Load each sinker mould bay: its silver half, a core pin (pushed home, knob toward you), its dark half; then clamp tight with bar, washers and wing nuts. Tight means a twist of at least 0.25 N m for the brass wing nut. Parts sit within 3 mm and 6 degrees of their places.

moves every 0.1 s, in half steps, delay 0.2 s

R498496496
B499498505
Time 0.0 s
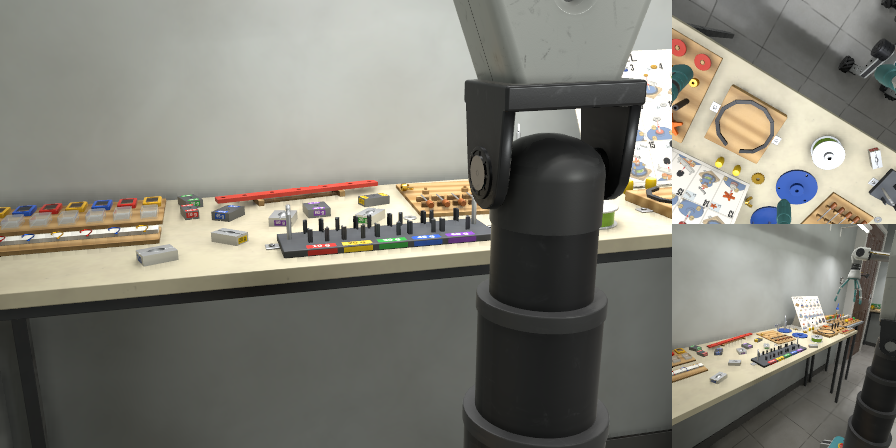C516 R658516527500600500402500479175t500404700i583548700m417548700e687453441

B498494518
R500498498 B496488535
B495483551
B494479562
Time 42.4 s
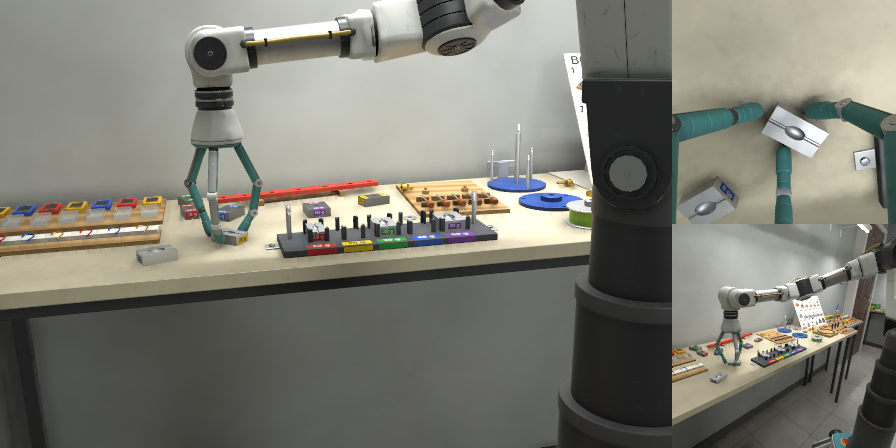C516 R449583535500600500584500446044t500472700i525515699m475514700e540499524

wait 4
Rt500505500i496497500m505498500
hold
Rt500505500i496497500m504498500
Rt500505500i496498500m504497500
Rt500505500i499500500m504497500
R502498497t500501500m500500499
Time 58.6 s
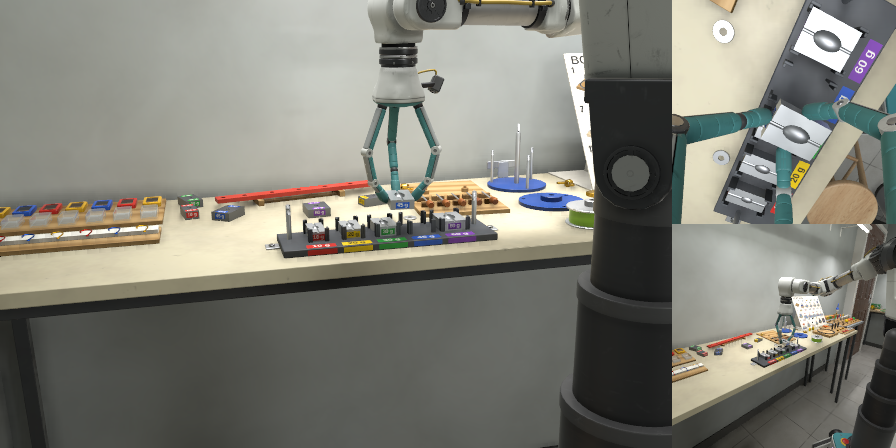C516 R525570535499600500514500401035t500481698i523513699m477513699e616494545

Ri480497495
hold
hold
hold
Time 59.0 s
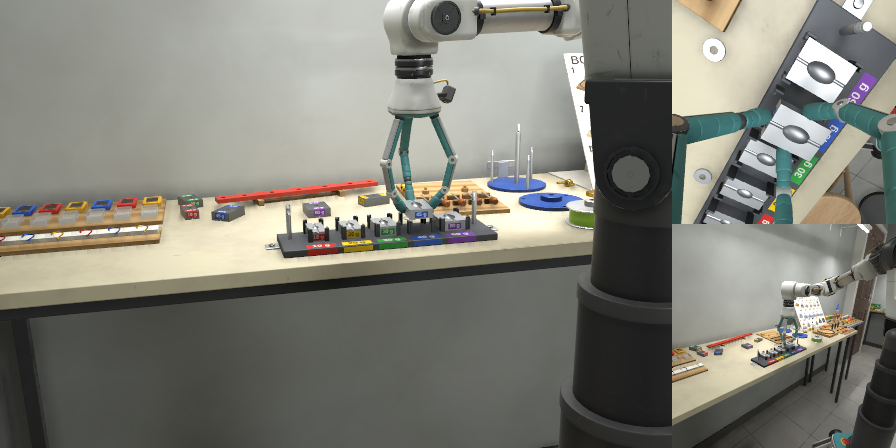C516 R528573536500600500518500402035t500481698i523513699m477513699e619495544

R501500503494500498500
R500504507489498498500
R499504509
R500504504
R500504500
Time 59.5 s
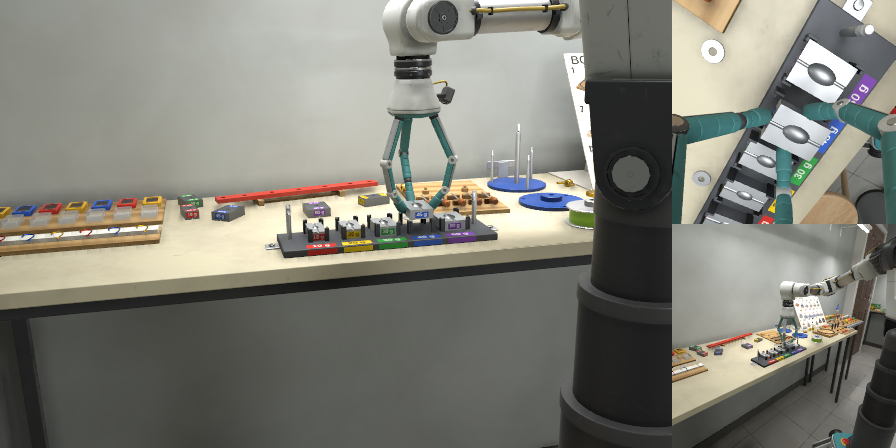C516 R528574537501600496519496402035t500481698i523513699m477513699e618495544

R501504498t500501500
R501506498
R499506497
R499504497
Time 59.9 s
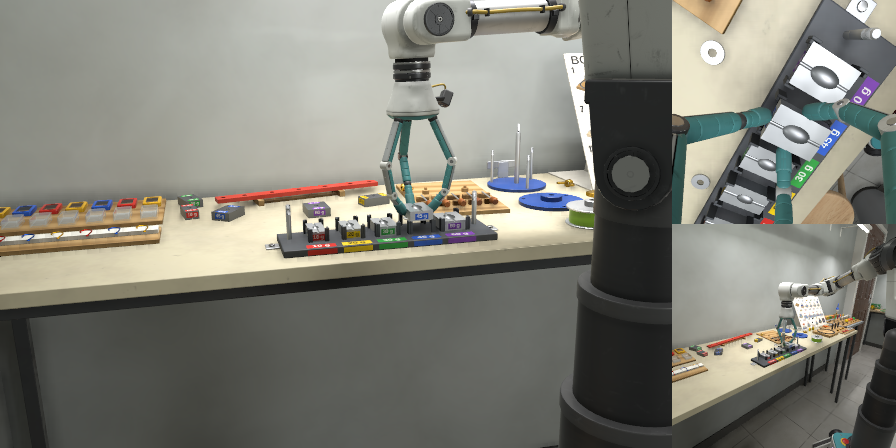C516 R528575537501600495519495402035t500480699i523513699m477513699e618495544

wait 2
Ri490498498m510498498
Rt500499500i500500501m500500501
R499496497i501501500m499501500
R499492497t500498500i501501500m499501500
R501480496t500497500i501501499m499501499
R502470494t500497500i502502500m498502500
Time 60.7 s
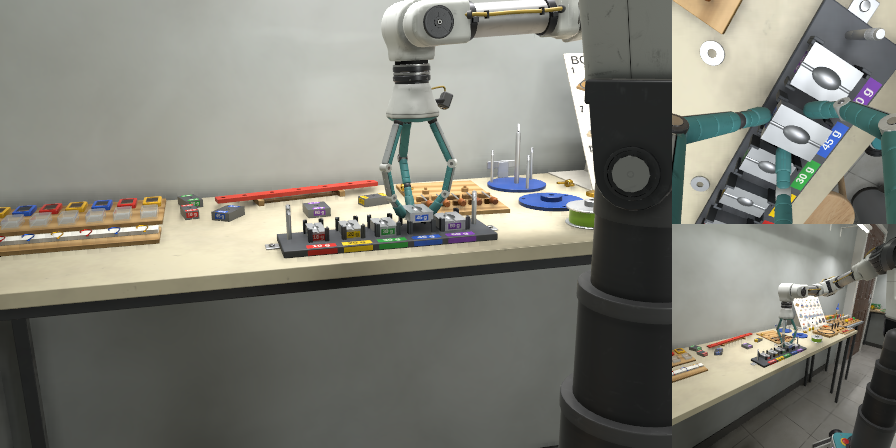C516 R528575537501600495519495402039t500479699i525514700m475514699e618495544

R504472483506502502500t500497500i502502500m497502500
R504480472511502502500t500496500m498501500
R504488472t500495501i499500500m501500500
R503494481506500502500t500496501
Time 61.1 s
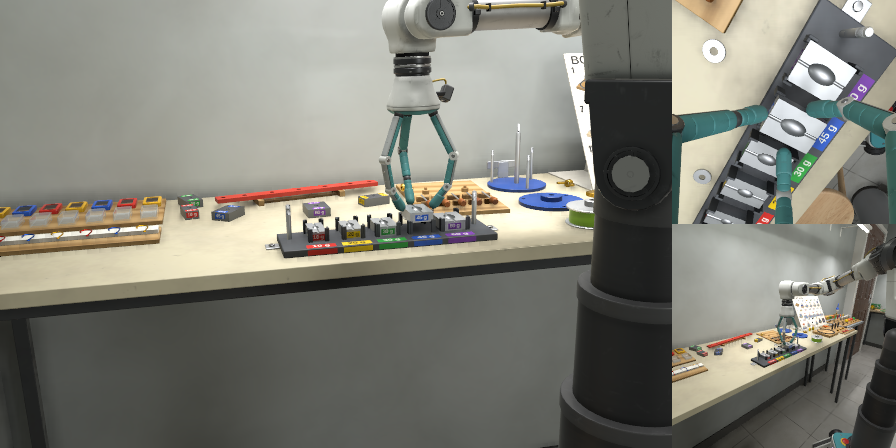C516 R528572536501600497518497402046t500475699i527515699m473515699e619494545

hold
Rt500499500
Rt500499500
hold
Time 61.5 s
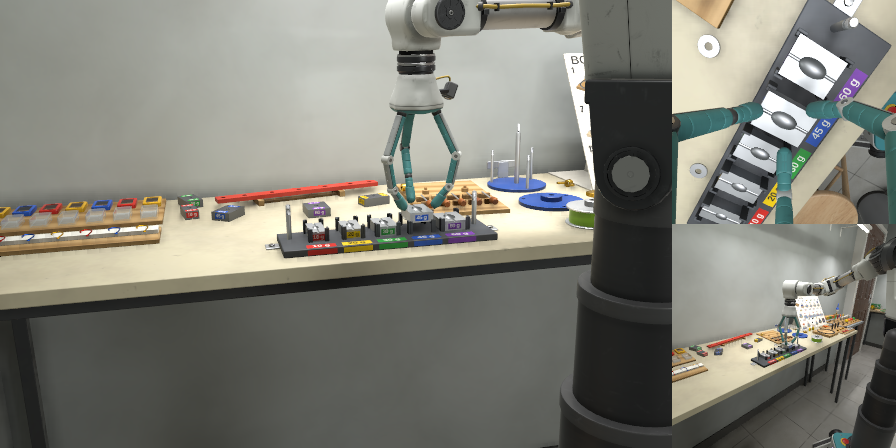C516 R528571534500600500518500402047t500470700i526515699m474515699e619494544

Rt500503500i498499500m502499500
Rt500509500i493496500m506496500
R499496497t500501500i498499500m501499500
Rt500513496i483490495m516490495
R499498497t500503500i498499500m501499500
R499500497t500503501i498499501m502499501
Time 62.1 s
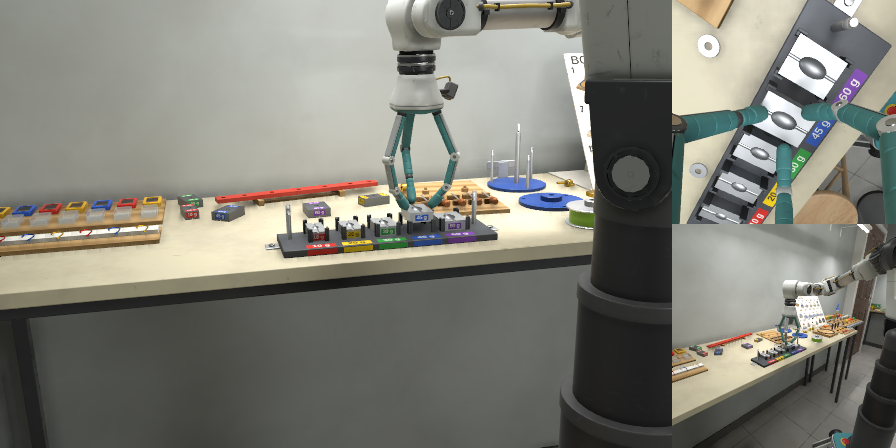C516 R528571534500600500518500402037t500475699i521512699m478513699e619494544

R501504498t500506499i492495498m508496499
R502504497t500525490i468481485m532482486
R502506497t500501500i499499500m501499500
R499512497t500489504i513508505m489507505
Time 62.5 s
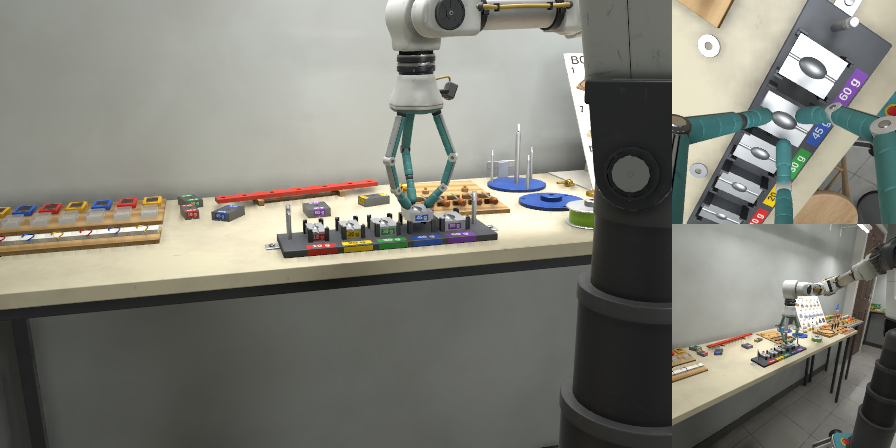C516 R528572534500600500518500402012t500486697i509505697m490506697e619495544

R499516497i512508505
R499522497m494504502
R502528497t500495502i506504503m495503502
R502534497i507504503
